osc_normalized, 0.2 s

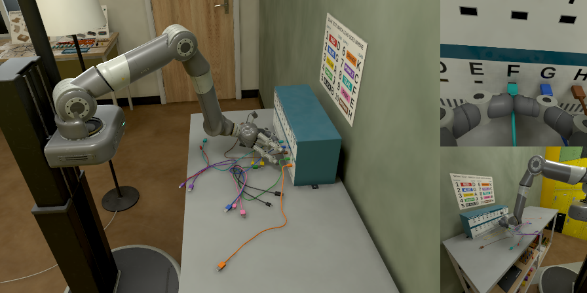R 758 225 71, 94 -4 -35, -3 -100 4, 0, tips 0 -12 158, 30 124 157, 0 8 160, -30 122 159. Base. Camera 510 -1015 893, 0 83 -55, 100 -4 -5

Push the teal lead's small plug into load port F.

[0.010, 0.009, -0.001, 0.000, 0.000, 0.000, 0.99, 0.000, 0.000, 0.000, 0.000, 0.000, 0.000, 0.000, -0.001, 0.000, 0.000, 0.000, 0.000, 0.000, 0.000, 0.000]
